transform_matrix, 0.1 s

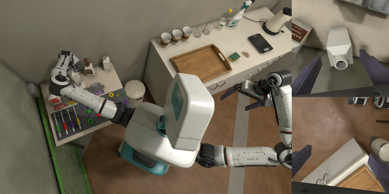R 360 -290 521, 0 0 -100, 0 100 0, 128. L 266 776 148, 7 25 -97, -96 28 0, 85. Base. Camera -139 100 1231, 40 6 -91, 41 -90 12
right matrix: -1.000 0.000 0.000 0.360 0.000 1.000 0.001 -0.290 0.000 0.001 -1.000 0.521; gripper: 0.128
left matrix: -0.269 -0.960 0.072 0.266 -0.928 0.279 0.245 0.776 -0.256 -0.001 -0.967 0.148; gripper: 0.085
base: 0.000 0.000 0.000

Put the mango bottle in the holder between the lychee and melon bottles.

right matrix: -1.000 0.000 0.000 0.360 0.000 1.000 0.000 -0.290 0.000 0.000 -1.000 0.521
left matrix: -0.269 -0.960 0.072 0.269 -0.927 0.279 0.249 0.786 -0.259 0.000 -0.966 0.111
